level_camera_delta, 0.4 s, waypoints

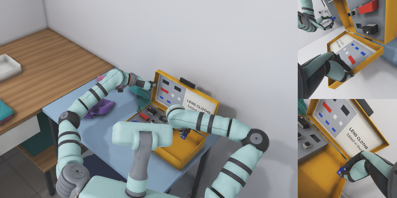R 205 978 919, 0 100 0, 65 0 76, 7, tips 13 28 104, 16 48 105, 4 48 105. L 79 928 1193, 62 34 71, -76 0 66, 0, tips 13 -32 104, 14 -41 105, 6 -37 54. Base. Camera 1910, 4 65 76, 100 -6 0

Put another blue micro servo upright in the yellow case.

R359502576501500500493t502519492i500487494m500493497 L499500500500500500500t502482492i504519490m500500500 B500500500
